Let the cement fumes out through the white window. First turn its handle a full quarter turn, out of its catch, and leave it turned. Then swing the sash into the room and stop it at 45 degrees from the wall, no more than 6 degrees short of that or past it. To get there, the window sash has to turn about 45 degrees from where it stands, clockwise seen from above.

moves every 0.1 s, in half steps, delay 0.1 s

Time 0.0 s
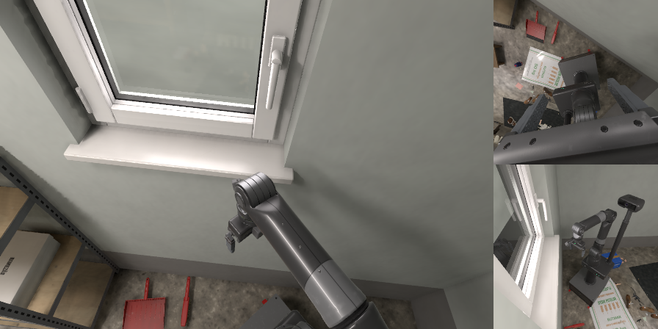C552 R514679324500600499576500565110e570633243

hold
R502492502502500502500
R505482505505500503493
R512464512509502506500
R518444519516502511486
R523424524523504516500
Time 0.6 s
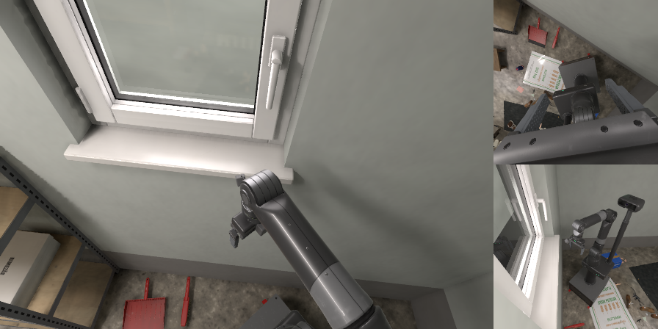C552 R516673326496600505577500564099e571633241

R524412528528504517493
R526408530528504519500
R526410532530504519493
R522412532530504521500
R520416531530504521493
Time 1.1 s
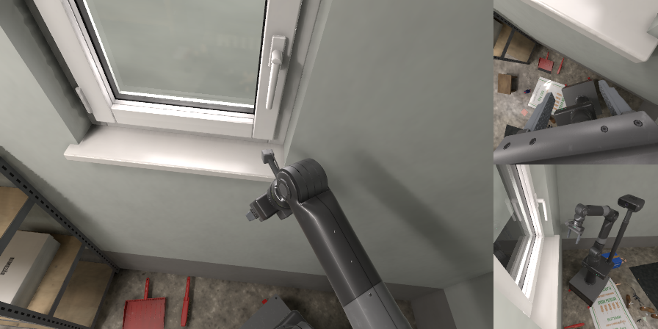C552 R522652333482594527579497561082e576635235

R520420529530504521500
R518422529530504521492
R516426530530504521500
R516428530530504521493
R511434528530504519500
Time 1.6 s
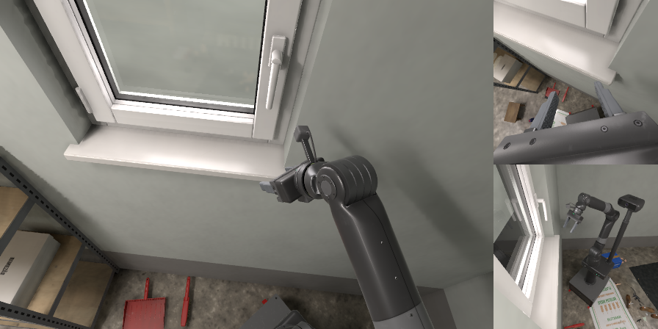C552 R528629342466576555582496557062e579637231

R511436526532504518493
R509440525532504520500
R507444525530504521492
R505448526530504521500
R504450522530504521500
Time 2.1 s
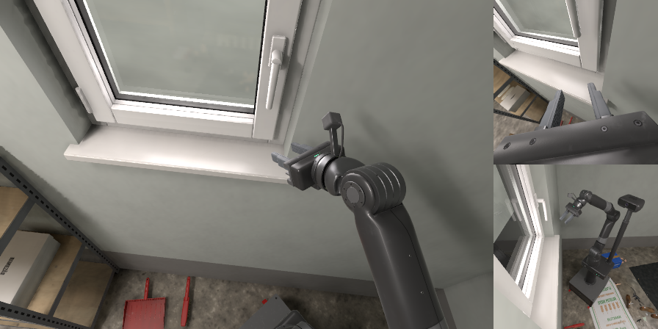C552 R530614349457553573585495553044e582639227

R502454522530504521500
R500458522530504521500
R499464518530504521500
R499468516528504519500
R497474515526504518500
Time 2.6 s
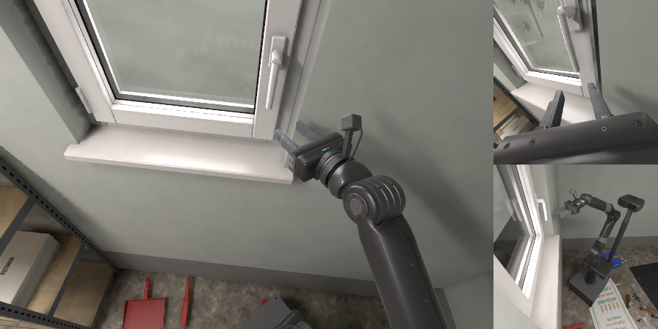C552 R530602355453519586588498548044e586642224

R496480513521504514500
R498486509516502511500
R497492507512502508500
hold
R498498502502500502500
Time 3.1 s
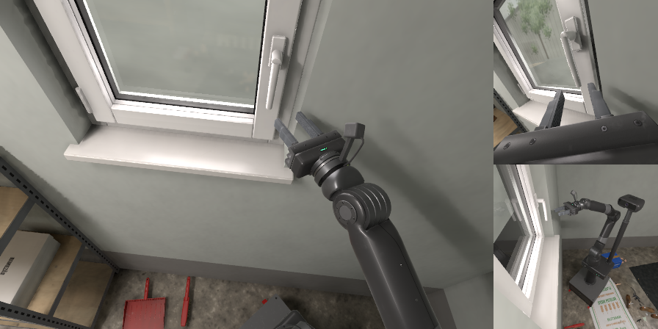C552 R530598358454500589589500546044e588643222

hold
R500500500
R500500500500500500492
R496500511
R487500527
R480500543
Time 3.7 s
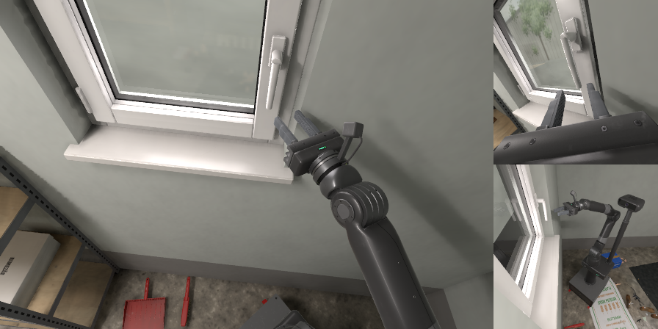C552 R529598360454500589589500546037e588643223

R474500554
R470500559
R470500559
R476500547
R482502532
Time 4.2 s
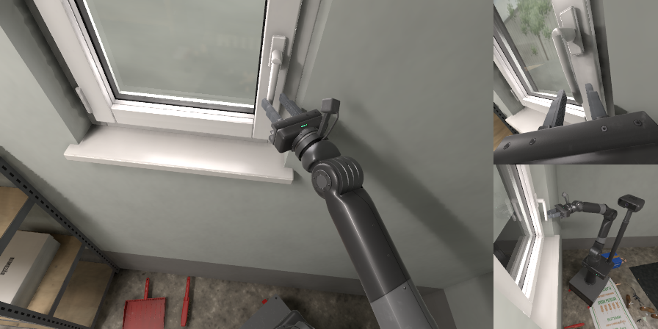C552 R522598374454500589589500546036e583637235

R491498518
hold
hold
R500500498500500500464
hold
hold
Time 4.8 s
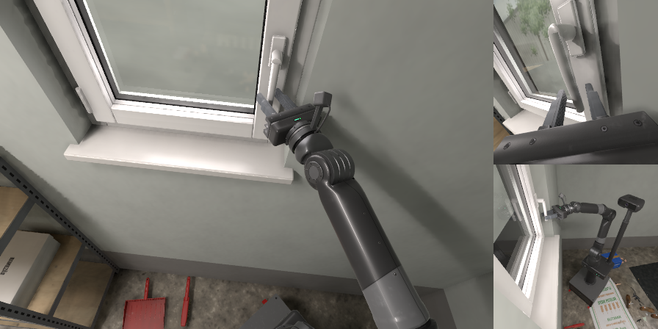C552 R520598378454500589589500546036e581636239

hold
hold
hold
hold
hold
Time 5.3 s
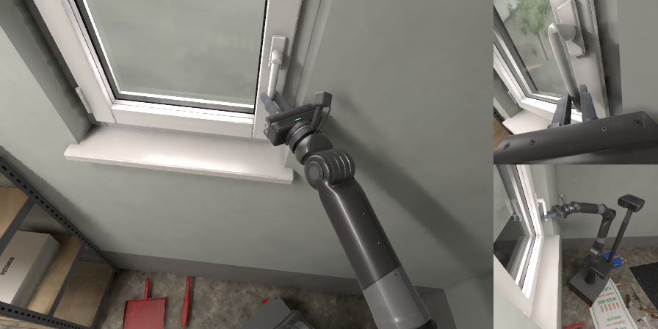C552 R520598378454500589589500546017e581636239

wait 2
R494498501499500506500
R486498501501498514500
R472494501501498526500
R456492502501496536500
R446486504502494542500
R442482505502494542500
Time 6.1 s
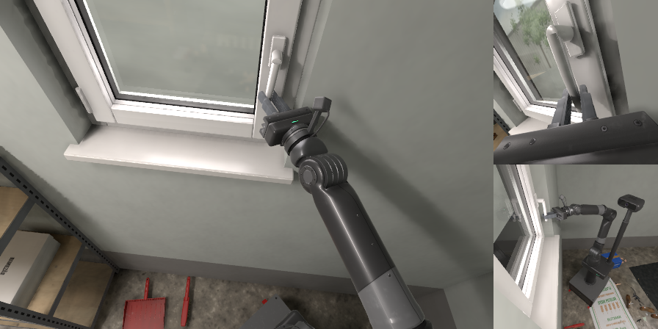C552 R518597378456492589589511545017e580635238

R446478504502494542500
R450476503503494540500
R454472503503494538500
R456470502503494540500
R460466502505494540500
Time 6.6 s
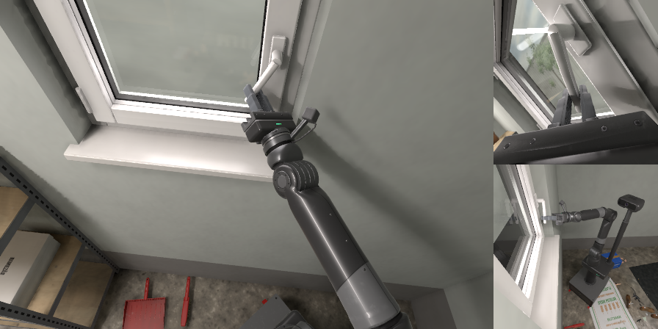C552 R509594379461474589579540546017e575634239

R462464501505494540500
R464462501505492540500
R468458502507494539500
R472456501508494541500
R474454501508494541500
